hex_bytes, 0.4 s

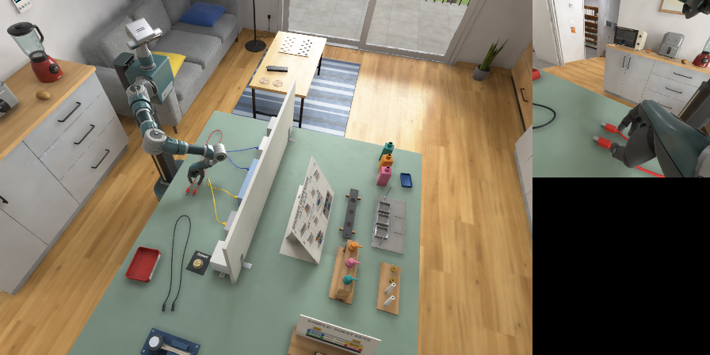R -396 1380 1005, -20 88 -42, -97 -13 19, 12, tips 15 27 124, 15 66 125, 7 43 74, -10 40 66, -22 39 59. Base. Camera 2289, -1 80 60, 100 1 0

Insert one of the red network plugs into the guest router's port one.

82C7E09B07DA7CE829DEF800800800800800800800800800800800800800800800800800800
